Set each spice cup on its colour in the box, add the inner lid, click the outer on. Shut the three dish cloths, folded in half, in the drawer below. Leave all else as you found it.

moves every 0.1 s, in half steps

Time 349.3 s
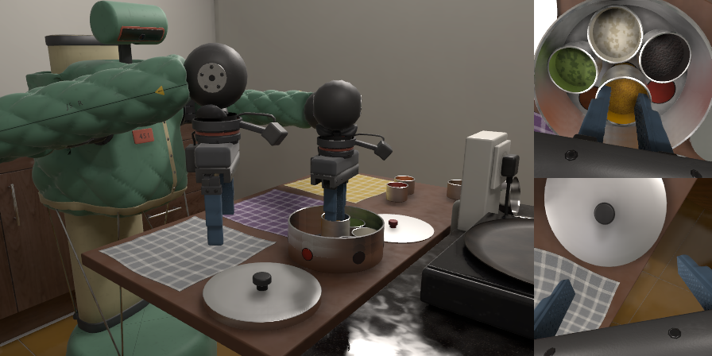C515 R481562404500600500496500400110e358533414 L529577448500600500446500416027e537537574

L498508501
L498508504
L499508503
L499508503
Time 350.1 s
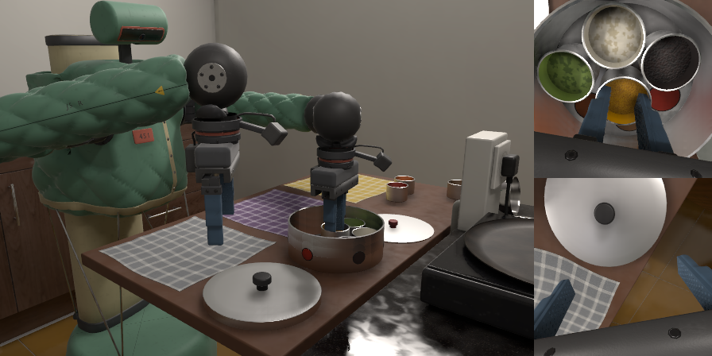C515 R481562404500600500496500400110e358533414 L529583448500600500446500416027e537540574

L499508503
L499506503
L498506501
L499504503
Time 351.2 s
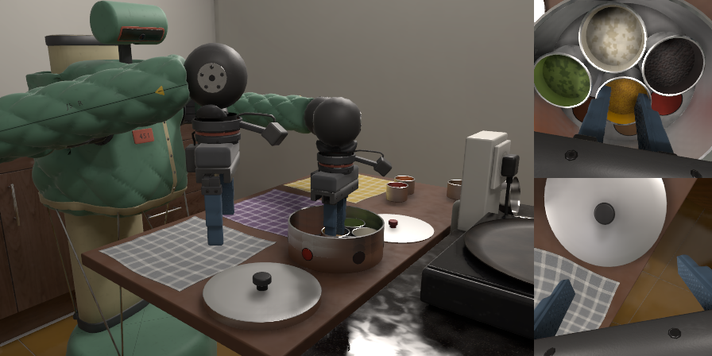C515 R481562404500600500496500400110e358533414 L529585447500600500446500416027e537542574

hold
L498496504500500500490
L498496504502500499490
L499496503500500500490
L498496501500500500492
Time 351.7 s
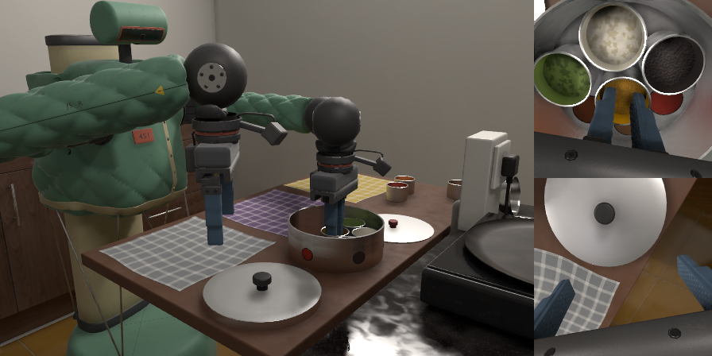C515 R481562404500600500496500400110e358533414 L529584448500600500446500416017e537542574

hold
hold
hold
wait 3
L499490503
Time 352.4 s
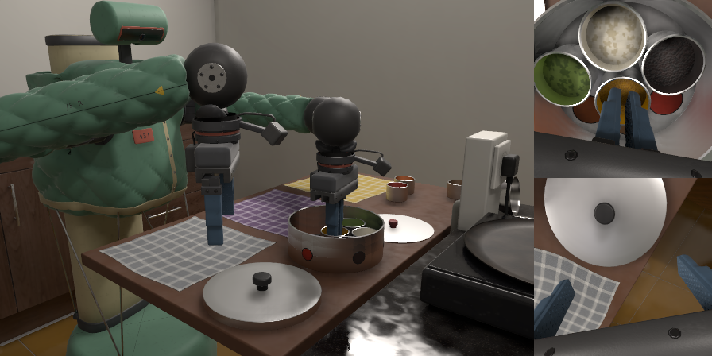C515 R481562404500600500496500400110e358533414 L529584448500600500446500416007e537542574

L499480503
L499462503
L502446506
L508432519500502500500
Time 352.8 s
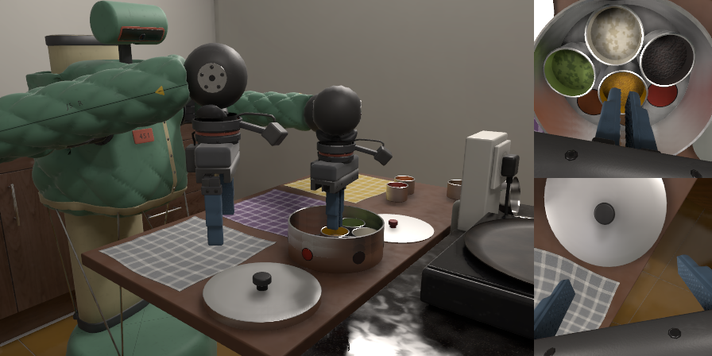C515 R481562404500600500496500400110e358533414 L529578448500600500446500416007e537539574

L519430535500506500500
L535450558500510500500e523484537
L546478575500514500500e534498557
L552496583500516500500e537508562
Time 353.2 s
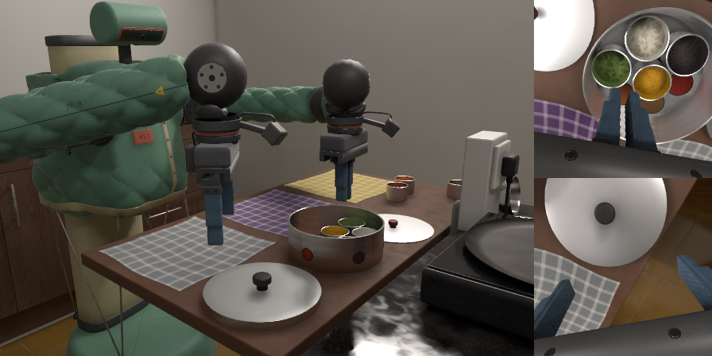C515 R481562404500600500496500400110e358533414 L536569458501600500441501419007e543534583

L552498583500516500500e536510567
L548498581500514500500
L551496581500514500500
L550498580501514502500
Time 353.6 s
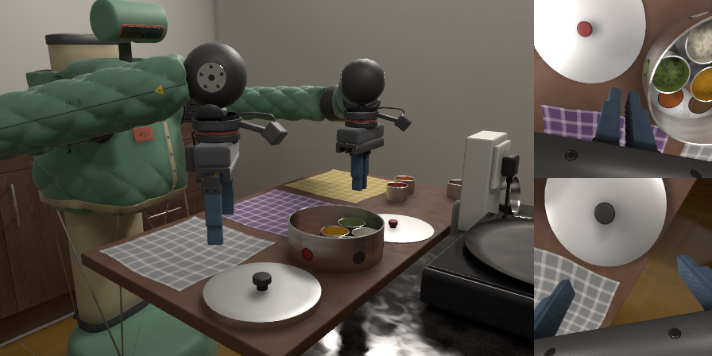C515 R481562404500600500496500400110e358532414 L547569475501600500432500426007e551536600

L551498581501516502500
L551498584500516500500e523510565
L551496581500514500500e520506564
L551496581500514500500e517508564
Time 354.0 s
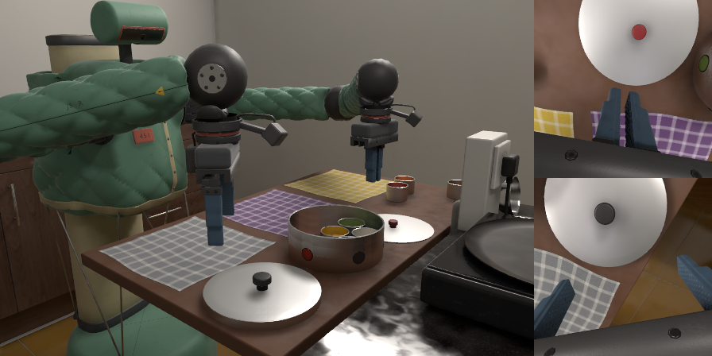C515 R481562404500600500496500400110e358533414 L558569492500600500425500434007e557537617

L548496581500516500500e515506560
L552500586500516500500e514512563
L554492582500514500500e511506565
L552496583500514500500e509508559
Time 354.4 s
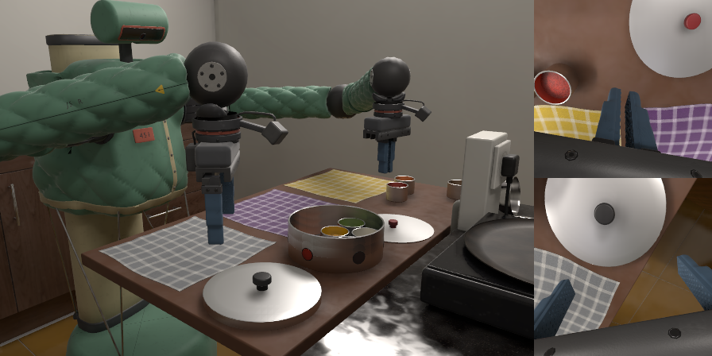C515 R482561404500600500496500400110e358532414 L569568508501600499418500443007e560537633

L549504583501514502500e507514556
L551502581501516502500e506512562
L546512575500514500500e507514556
L532530553500510500500e502520538
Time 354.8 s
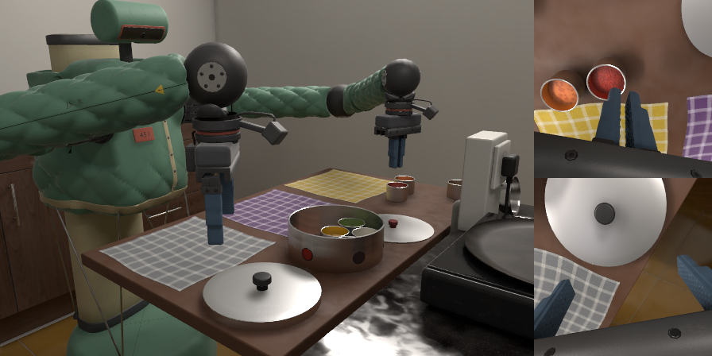C515 R481562404500600500496500400110e358532414 L579570525500600500412500452007e561539648

L515540526
L503534508
L499522503
hold
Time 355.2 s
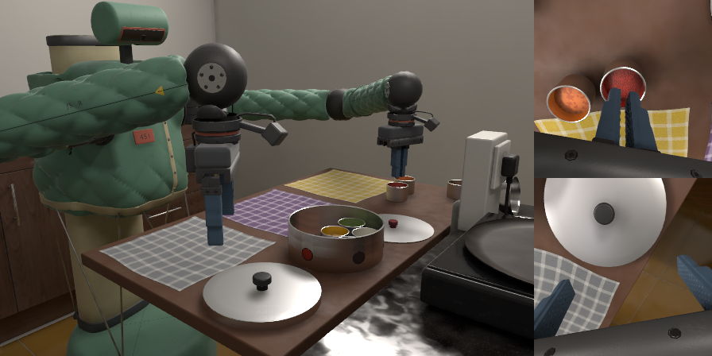C515 R481562404500600500496500400110e358533414 L581578528500600500411500454007e561542651

L499500503
hold
L498498501
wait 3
L498498501
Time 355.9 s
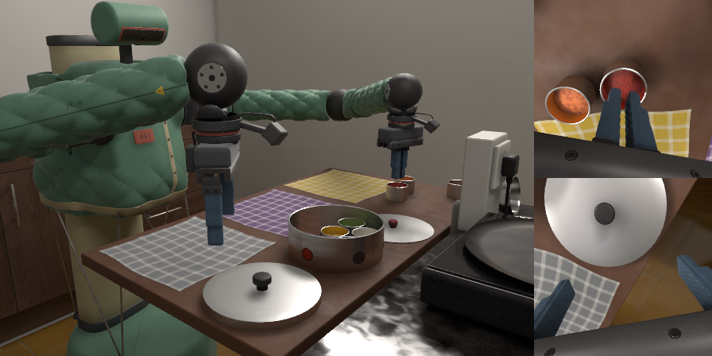C515 R481562404500600500496500400110e358533414 L581578528500600500411500454007e561543651

hold
hold
hold
L498512504
L498526504499502498500
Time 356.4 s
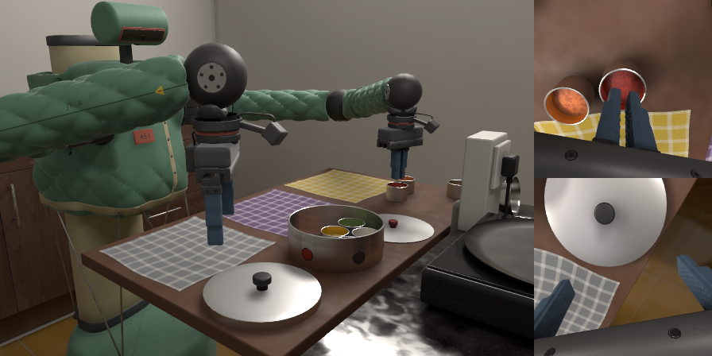C515 R481562404500600500496500400110e358533414 L581578527500600500411500454007e561543651

L498534504
L499528503
L499518503
L499506503
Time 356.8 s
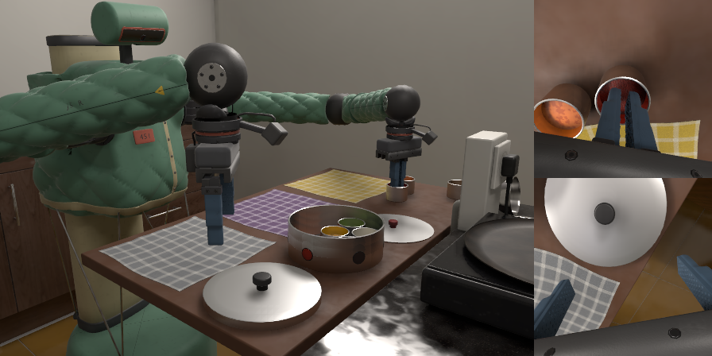C515 R481562404500600500496500400110e358533414 L581585528500600500411500454007e561546652

hold
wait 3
L501496504
hold
hold
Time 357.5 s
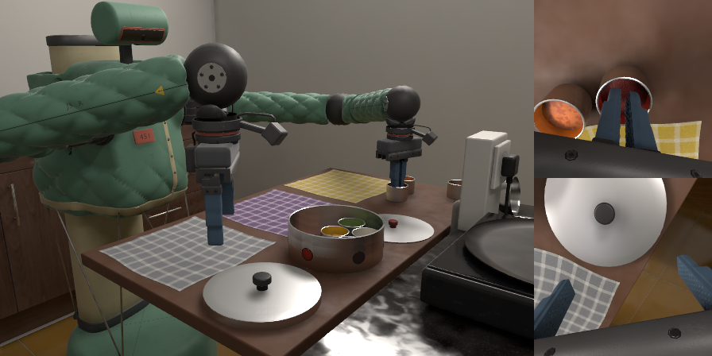C515 R481562404500600500496500400110e358533414 L581585528500600500411500454007e561546652

hold
L498498501500500500526
hold
hold
hold
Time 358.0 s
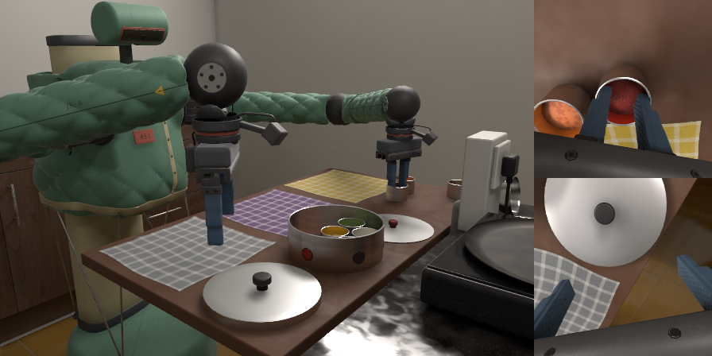C515 R481562404500600500496500400110e358533414 L581586528500600500411500454026e561546652

hold
L499496503
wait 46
L499490503
L499480503
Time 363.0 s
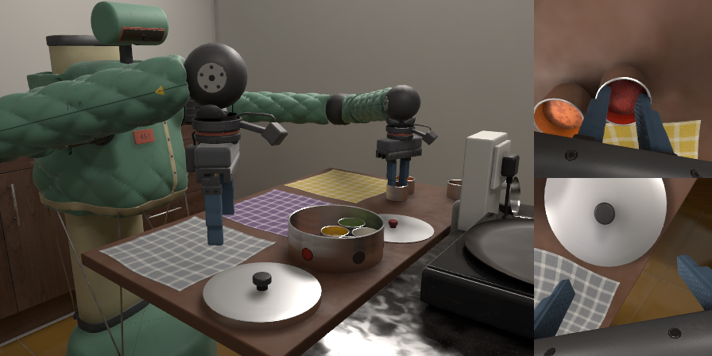C515 R481562404500600500496500400110e358533414 L581585528500600500411500454027e561546652

L499462503
L498446501
L498424501e501466480
L495412496e500462476
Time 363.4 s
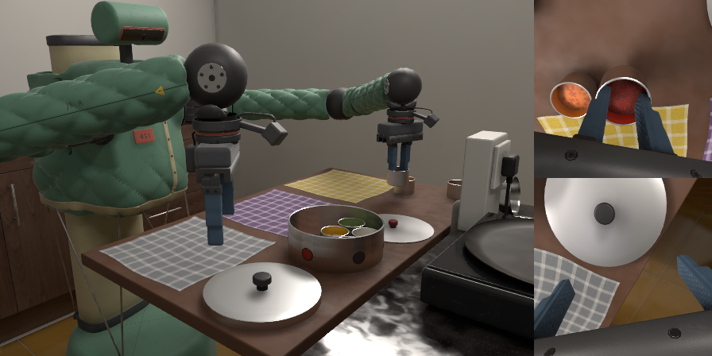C515 R482562404500600500496500400110e358533414 L581572528500600500411500454027e561541651

Re514494500 L484416480500504500500e498464458
Re514508500 L470436460500508500500e498472443
L459460441500510500500
L452478426500512500500
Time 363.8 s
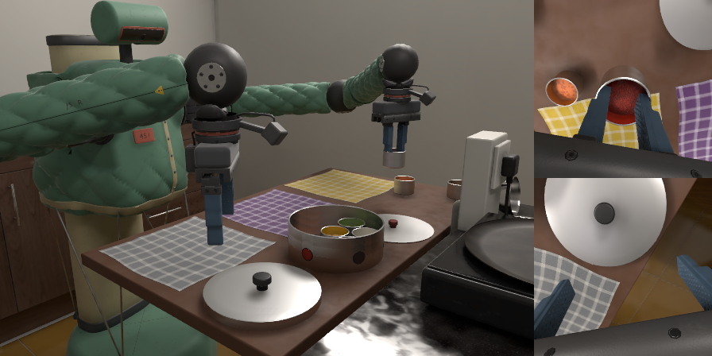C515 R481562404500600500496500400110e358533414 L576561520500600500409500458027e561534643

L448496424500514500500
L447496427500514500500
L446496425500514500500e486498415
L446496425500514500500e483496415
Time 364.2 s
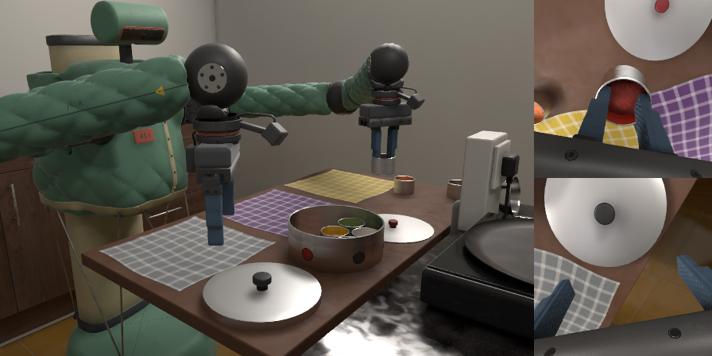C515 R482562404500600500496500400110e358533414 L564561501500600500405500469027e559533627

L445496424500514500500e480500414
L448498424500514500500e477502414
L449498426497514499500e476502415
L445498424497514499500e472502410
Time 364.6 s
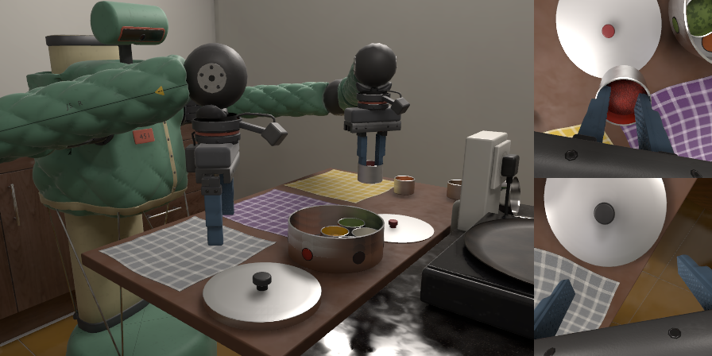C515 R481562404500600500496500400110e358533414 L553561485500600500402500479027e555532611

L448496424500514500500e468502411
L445494424500514500500e464498408
L446498425500514500500e461502411
L448496424497512499500e459500412
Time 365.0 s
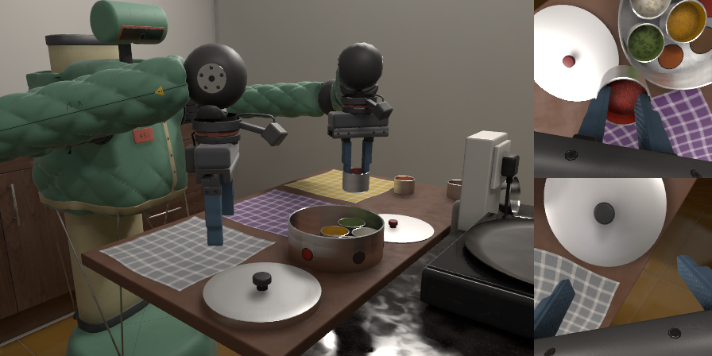C515 R481562404500600500496500400110e358533414 L543561471500600501401500487027e548531595

L447496422497514499500
L446494425499514498500
L446496425500514500500
L446496425500514500500
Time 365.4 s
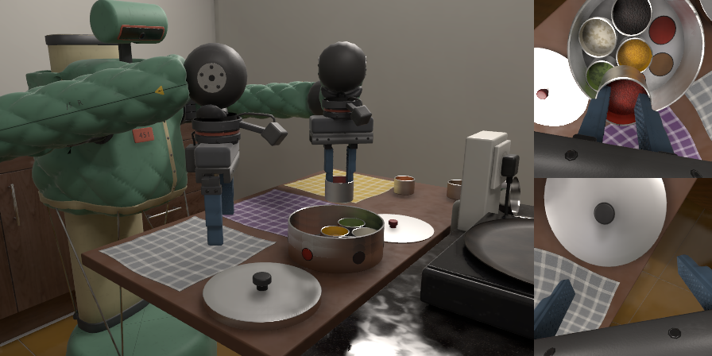C515 R481562404500600500496500400110e358532414 L532561454500600500400500497027e540530579

L449498426500514500500e437496415
L450500430499512498500e436494418
L460510445497510499500e448506434
L472522463
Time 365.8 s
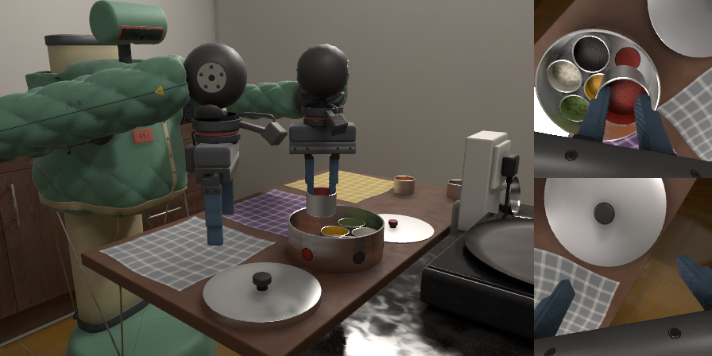C515 R481562404500600500496500400110e358533414 L522563438500600500400500507027e529528565

L491524487498502501500
L496518498500502500500
L501508504
hold
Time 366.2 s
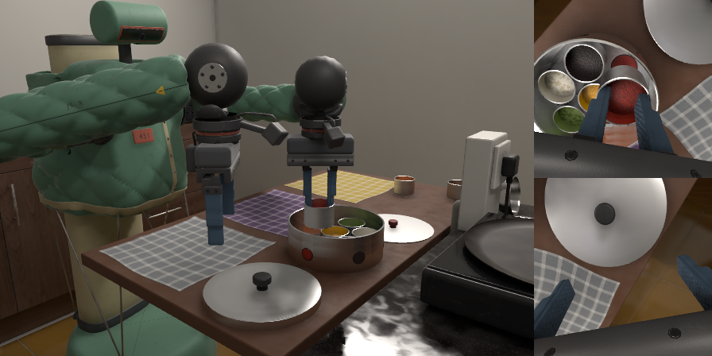C515 R482562404500600500496500400110e358533414 L521567437500600500400500508027e528531563

hold
hold
hold
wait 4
L498508504
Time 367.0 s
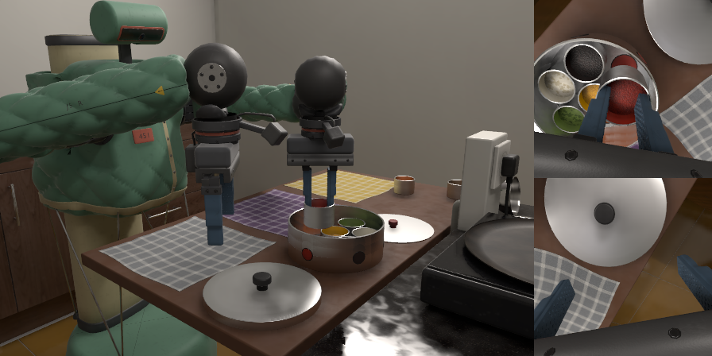C515 R481562404500600500496500400110e358533414 L521567437500600500400500508027e528531563

L497520502
L497528502
L498524501
L499514503
